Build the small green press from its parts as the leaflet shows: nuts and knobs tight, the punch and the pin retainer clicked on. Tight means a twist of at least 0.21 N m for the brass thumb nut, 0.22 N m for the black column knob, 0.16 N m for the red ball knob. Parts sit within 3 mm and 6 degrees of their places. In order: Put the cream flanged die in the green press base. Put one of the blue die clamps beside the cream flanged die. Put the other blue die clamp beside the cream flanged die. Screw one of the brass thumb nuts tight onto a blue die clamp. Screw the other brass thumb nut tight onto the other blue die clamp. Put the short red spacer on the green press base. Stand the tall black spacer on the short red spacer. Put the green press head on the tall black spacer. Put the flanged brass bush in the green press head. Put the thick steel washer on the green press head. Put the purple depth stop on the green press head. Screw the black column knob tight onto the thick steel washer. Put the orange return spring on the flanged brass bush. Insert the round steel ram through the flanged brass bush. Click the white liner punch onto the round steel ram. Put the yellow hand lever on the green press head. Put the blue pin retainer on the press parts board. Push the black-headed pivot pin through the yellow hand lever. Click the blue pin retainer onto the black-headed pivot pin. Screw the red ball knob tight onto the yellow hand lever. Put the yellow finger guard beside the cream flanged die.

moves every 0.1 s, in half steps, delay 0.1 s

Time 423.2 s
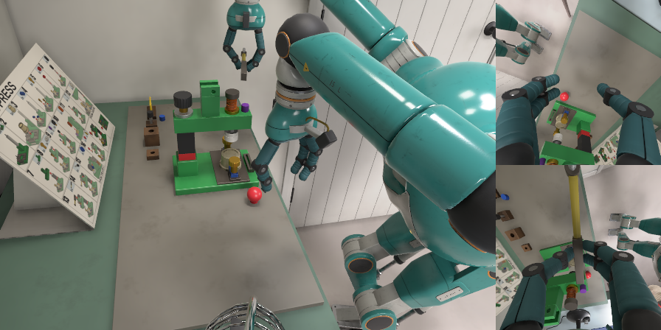C537 R502584470500600499600500496008t500487645i512512647m488512647e553544524 L521597373500600500419500442056t500537645i512464646m488464647e563554312

R491458444500560500500e491472440
R489470443502560500500e491478440
R489480443502562500500e491482440
R489482443500562502500e493482442
R489484445500560502500e495486442
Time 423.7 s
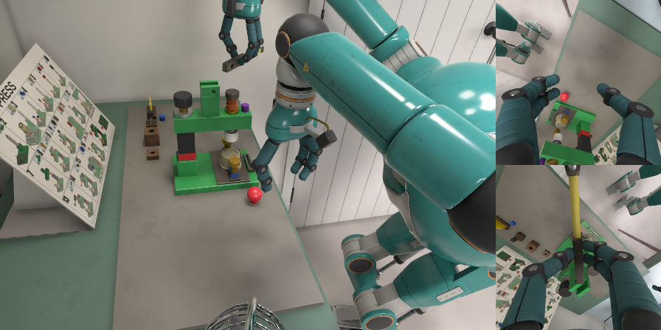C537 R499575455501600500582499443008t500487645i512512647m488512647e550537507 L521597373500600500419500442056t500537645i512464646m488464647e563554313

R491484444500560500500e495488438
R489484445500560500500e496492434
R489484445500560500500e496494434
R491486448500556500500e497498436
R494496458500544502500e497500454
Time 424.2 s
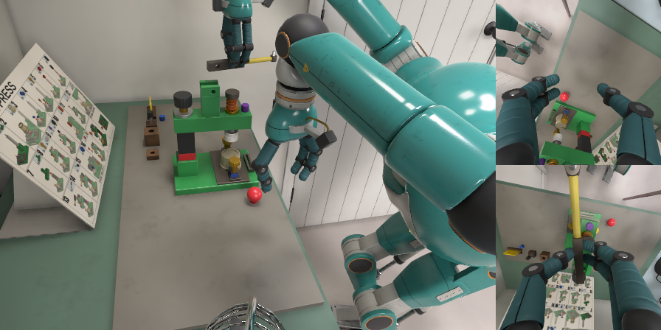C537 R497571440501600500539499408008t500487645i512512647m488512647e549534490 L521597373500600500419500442056t500537645i512464646m488464647e563555312

R495518474500528502500e497504480
R497528488500514500500
R500524498
R500512500
hold
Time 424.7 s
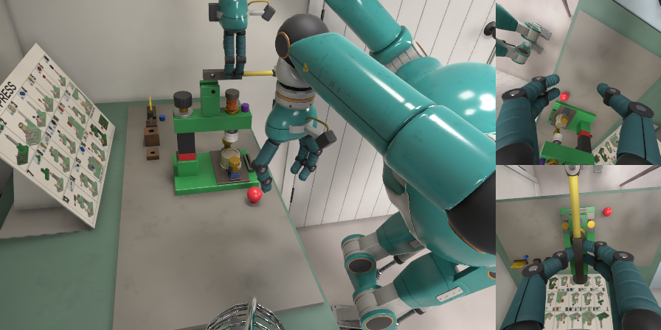C537 R496576435500600500521500402008t500487645i512512647m488512647e548535485 L521597373500600500419500442056t500537645i512464646m488464647e563555312

hold
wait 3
R500502502
R502504502498502502500
R502506502e497504518
R500504500498502502500e493510514
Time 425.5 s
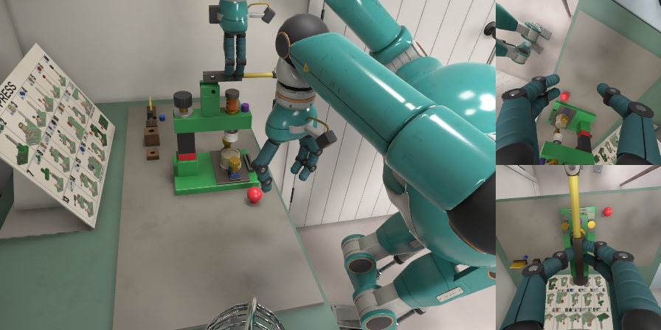C537 R496577435500600499521499402008t500487645i512512647m488512647e548535486 L521597373500600500419500442056t500537645i512464646m488464647e563555312

R498506500
R500504500
R502502500
R502504500
R500506500
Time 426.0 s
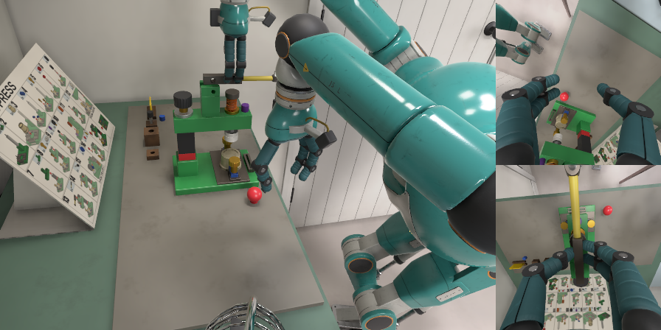C537 R496578435499600499520499402008t500487645i512512647m488512647e547537489 L521597373500600500419500442056t500537645i512464646m488464647e563554312

R500506500
R500506500
R500508500
R500508500
R500508500
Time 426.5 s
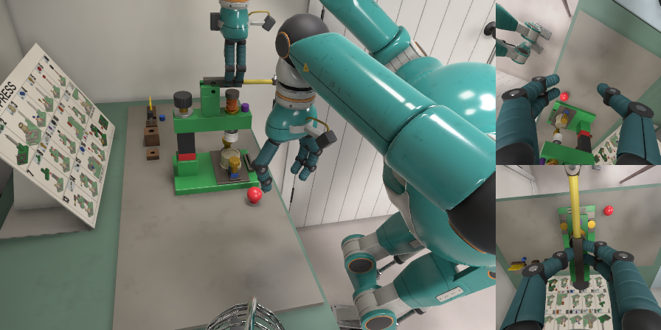C537 R496580435499600499520499402008t500487645i512512647m488512647e546537489 L521597373500600500419500442056t500537645i512464646m488464647e563554312

R500508500
R502508500
R502506500
R500504500
R500504500
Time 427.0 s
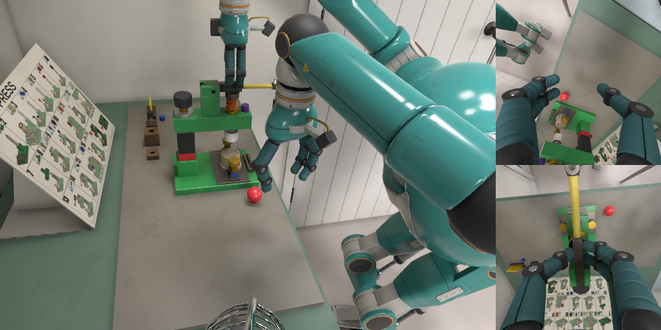C537 R496583435499600499520499402008t500487645i512512647m488512647e546538491 L521597373500600500419500442056t500537645i512464646m488464647e563554312

R500504500
hold
hold
hold
R498500500
hold
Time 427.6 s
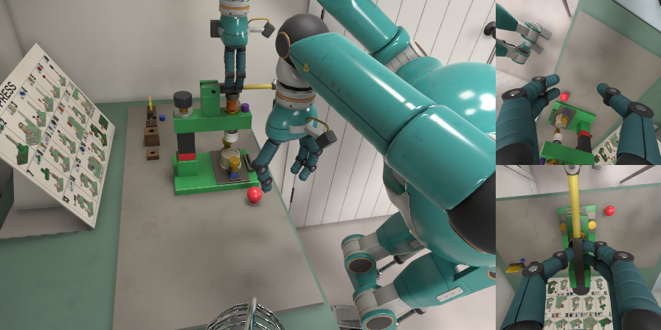C537 R496584435499600498520499402008t500487645i512512646m488512647e546538491 L521597373500600500419500442056t500537645i512464646m488464647e563554312

R496500500
R496500498
hold
R500500500
hold
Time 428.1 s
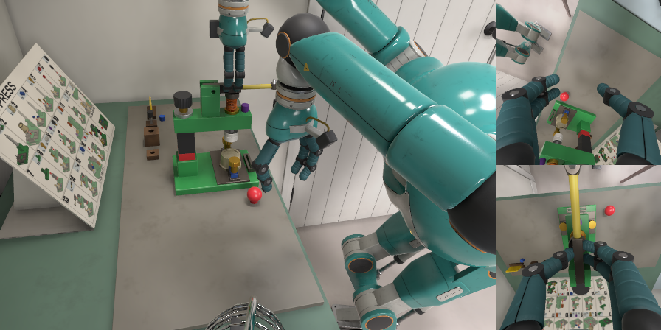C537 R495583435499600499520499402008t500487645i512512646m488512647e545539490 L521597373500600500419500442056t500537645i512464646m488464647e563554312

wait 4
R500502500t500510496i500492497m500493497
Rt500499500i500499500m500499500
Rt500498500i500501500m500501500
Rt500497500i500503500m500503500
Rt500497500i500504500m500504500
Rt500493500i500508500m500508500
hold
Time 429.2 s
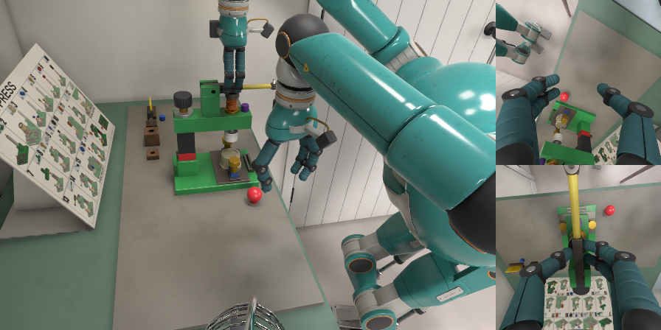C537 R495584435499600499520499402015t500483646i512515647m488515647e545539490 L521597373500600500419500442056t500537645i512464646m488464647e563554312

hold
hold
hold
hold
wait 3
R502494500e488514507 L500494500e494508498
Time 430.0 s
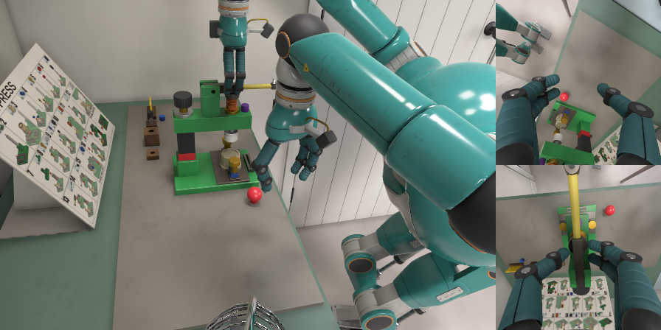C537 R495584435499600499520499402028t500477646i512522647m488522647e545539490 L521597373500600500419500442056t500537645i512464646m488464647e563554312

R502478498500498502500e471532512 L502478500e482520499
R502460500e462538508 L500460500500500502500e474522501
R500448500e468528496 L500450498e472514506
R500446500500502500500e477516483 L500446498e474506509
R500456498e485506483 L500456500498500500500e479500511
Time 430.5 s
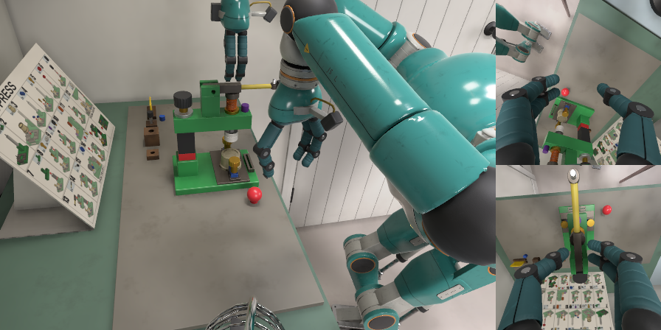C537 R496574435498600498521499402028t500477646i512522647m488522647e539545491 L521588373499600500419499442056t500537645i512464646m488464647e558558313

R500468500e493496486 L500466500e483498511
R498482500e500486494 L498480500e492492506
R498500500500500498500e498494496 L498498500500500498500e496498502
R498506498
hold
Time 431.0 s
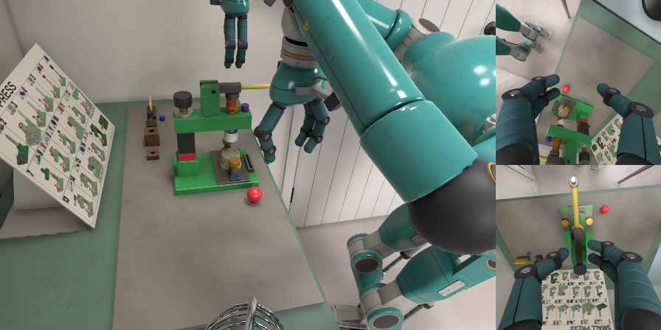C537 R496569435499600498520499402028t500477646i512522647m488522647e537544489 L521582373500600499419500442056t500537645i512464646m488464647e555557315

L500498500
hold
hold
Re508482508
Re515464509
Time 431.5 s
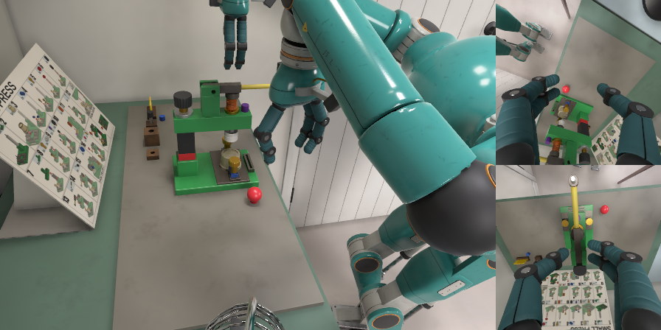C537 R495569435499600498520499402028t500477646i512522647m488522647e537544489 L521582373500600499418500442056t500537645i512464646m488464647e555558315

Re516460507
Re516462503
Re518464503
Re520462501
R500498502e518464497
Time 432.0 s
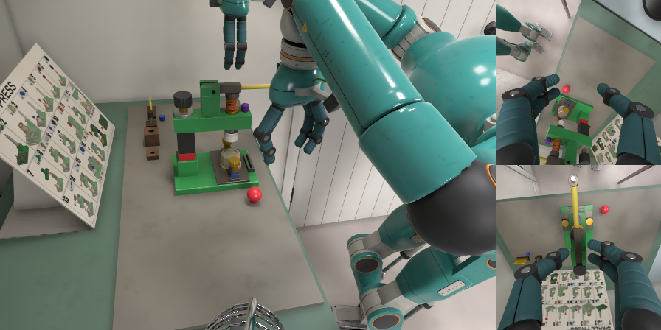C537 R495569435499600498520499402028t500477646i512522647m488522647e541535490 L521582373500600499418500442056t500537645i512464646m488464647e555557315

Re518466495
Re520468495
Re521464489
Re519470489
hold
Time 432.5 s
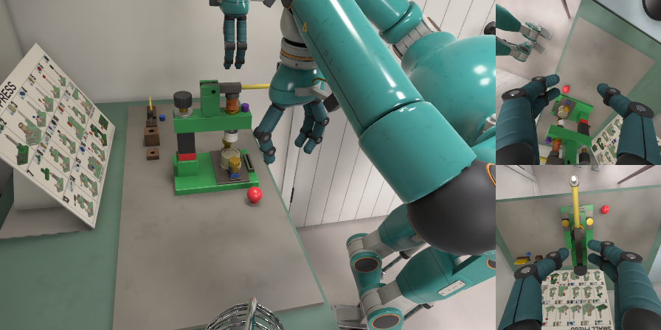C537 R495569435499600498520499402028t500477646i512522647m488522647e547526489 L521582373500600499418500442056t500537645i512464646m488464647e555557315

hold
hold
B502501506
B506503518
B512506535
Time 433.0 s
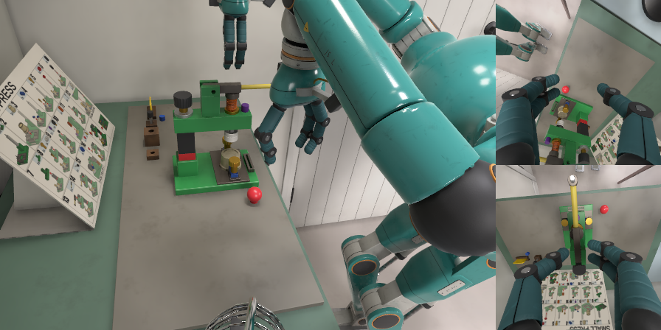C537 R495569434499600498521498402028t500477646i512522647m488522647e548524488 L521582372500600499419499441056t500537645i512464646m488464647e555557314

B517508550
B520510561
B522512567
B523513569
B522512566
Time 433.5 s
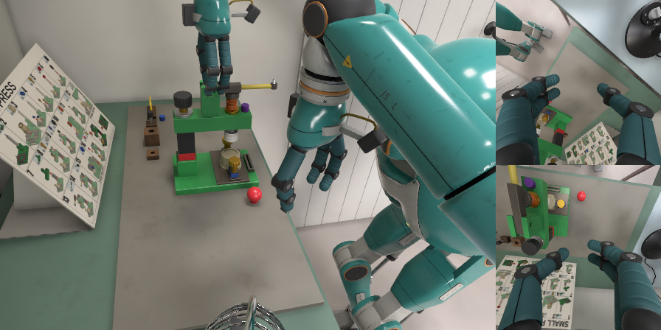C537 R487569399499600498541498409028t500477646i512522647m488522647e529524466 L526582344500600499433499426056t500537645i512464646m488464647e569557297

B519510559
B515508548
R502498504 B511505533
B505502516
hold
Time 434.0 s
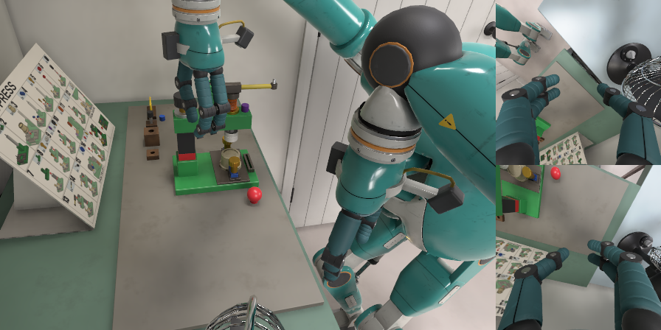C537 R486569369499600498557499418028t500477646i512522647m488522647e515524439 L534582321500600500447500415056t500537645i512464646m488464647e587557281

R500498504500500500500
hold
hold
hold
hold
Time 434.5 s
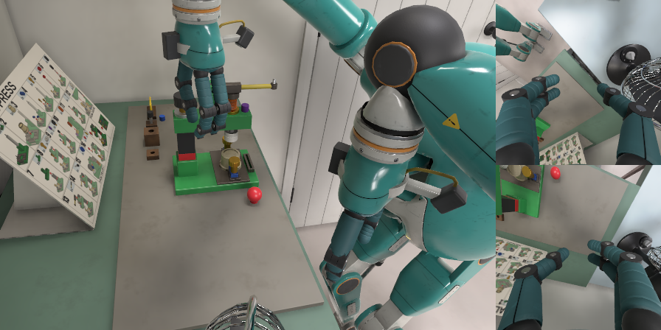C537 R486569369500600498557499418028t500477646i512522647m488522647e514524438 L534582322500600499447500415056t500537645i512464646m488464647e588557281

hold
R491506515t500498500i500502500m500502500
R478516533
R459526558500502500500
R446534579e476510565
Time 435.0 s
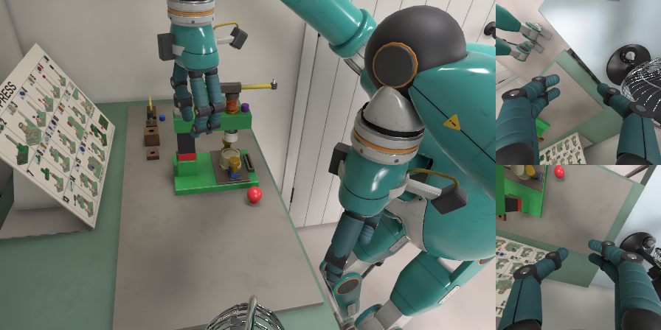C537 R483571374499600498557499418031t500476646i512523647m488523647e513524441 L534582321500600499447500415056t500537645i512464646m488464647e588557281

R439538591500504500500e476514575
R437542596e478518575
R435544598502502500500e480524571
R433544600502502500500e484526565
R435542600502504500500e487526563
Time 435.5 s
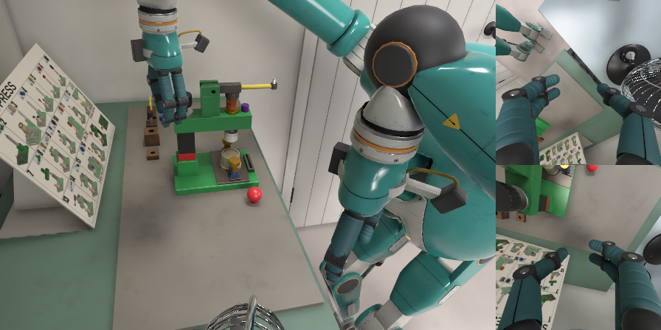C537 R466582398499600499554499416031t500475646i512524647m488524647e506529460 L534582322500600499447500415056t500537645i512464646m488464647e588557281

R437544602e489528561
R443542601500502500500e495526562
R448548605500504500500e495528558
R454546607e499526558
R460546608502504500500e503528558
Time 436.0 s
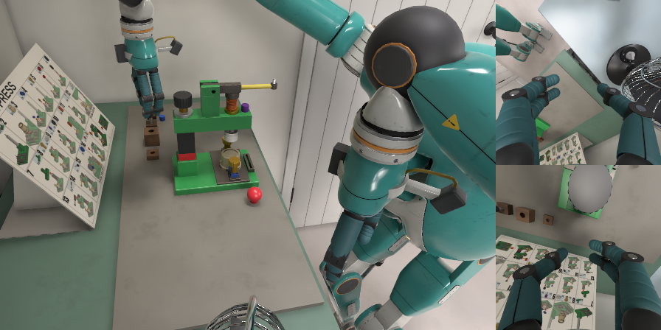C537 R450594426500600499552499414031t500475646i512524647m488524647e504536477 L534582322500600499447500415056t500537645i512464646m488464647e588557281

R466548612e505528558
R470546614500502500500e509524558
R478548613500504500500e513526559
R484548615e515526557
R488548615500502500500e519524555
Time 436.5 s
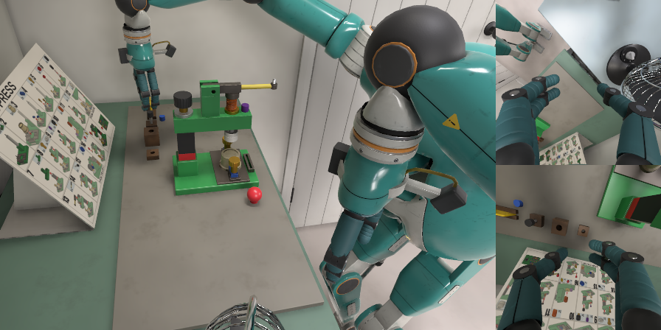C537 R442607456500600499549499413031t500475646i512524647m488524647e506544493 L534582322500600499447500415056t500537645i512464646m488464647e588557281

R492548615500504500500e521522551
R496548614e519524547
R496546614502502500500e520522541
R496544608502502500500e514522531
R495542596500504500500e509522524
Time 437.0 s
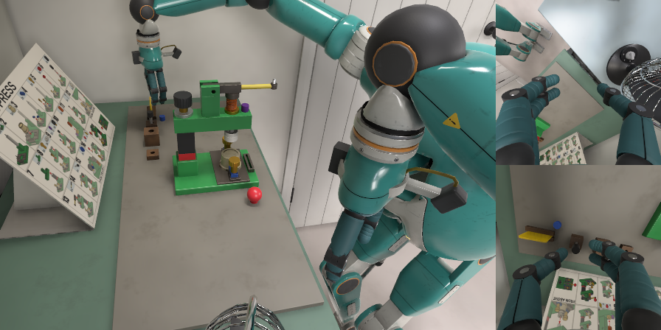C537 R440620487500600500547499412031t500475646i512524647m488524647e511550506 L534582322500600499447500415056t500537645i512464646m488464647e588557281

R496540568
R498538538
R499530514
R500520502
R500510498
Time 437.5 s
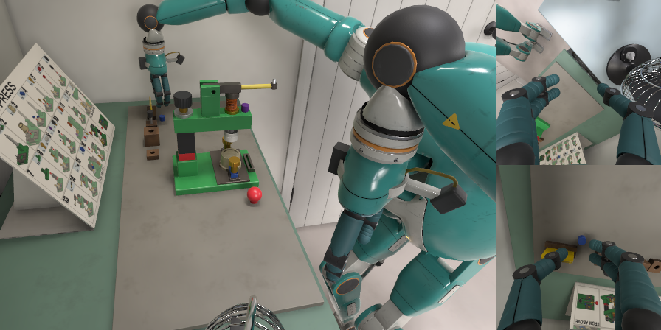C537 R439629500500600499546499411031t500475646i512524647m488524647e512555509 L534582322500600499447500415056t500537645i512464646m488464647e588557281

hold
R500500500
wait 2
R502518496
R502536494500502498500
R502546494
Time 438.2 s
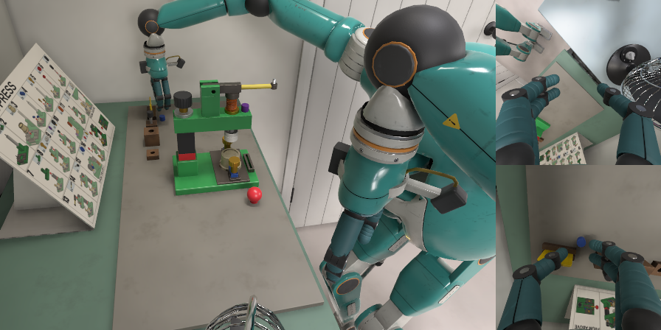C537 R439632499500600499545499411031t500475646i512524647m488524647e511556509 L534582322500600499447500415056t500537645i512464646m488464647e588557281

R500546498
R500536500
R500522500
R500510500
hold
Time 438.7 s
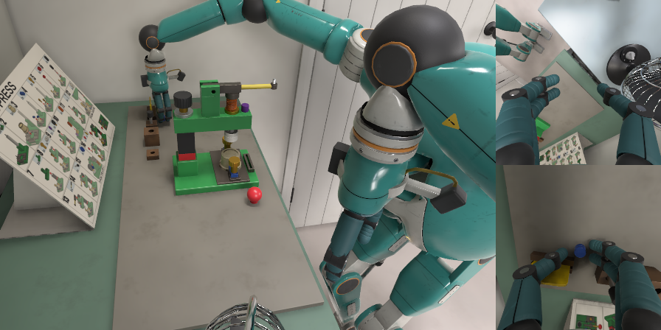C537 R439641498501600499545499411031t500475646i512524647m488524647e509560508 L534582322500600499447500415056t500537645i512464646m488464647e588557281

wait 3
Rt500509500i500491500m500491500
Rt500504499i500497499m500497499
Rt500514495i500490497m500489497
Rt500506500i500494500m500494500
Rt500503501i500497501m500496501
